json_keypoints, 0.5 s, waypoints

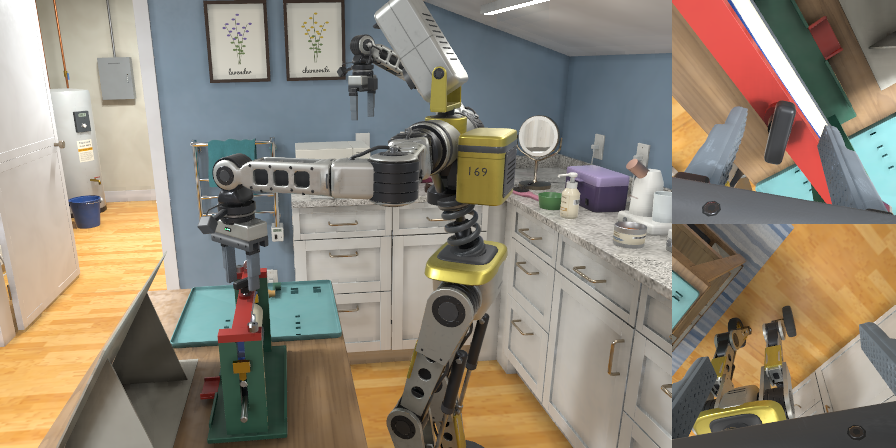R 380 -238 482, 0 0 -100, 0 -100 0, 110. L 255 573 245, 0 0 -100, 98 -22 0, 56. Base. Camera -360 1332 635, 45 -84 -28, -88 -47 -2
{"right": {"points": [380.0, -238.4, 601.9, 380.0, -173.3, 481.9, 380.0, -303.3, 481.9]}, "left": {"points": [255.4, 572.2, 365.2, 292.3, 564.3, 245.1, 218.6, 580.8, 245.2]}, "base": [0.0, 0.0, 0.000]}

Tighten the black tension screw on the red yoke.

{"right": {"points": [380.4, -238.2, 601.8, 380.4, -173.2, 481.8, 380.4, -303.2, 481.8]}, "left": {"points": [298.9, 584.8, 364.7, 335.6, 579.0, 244.5, 260.8, 590.1, 244.8]}}
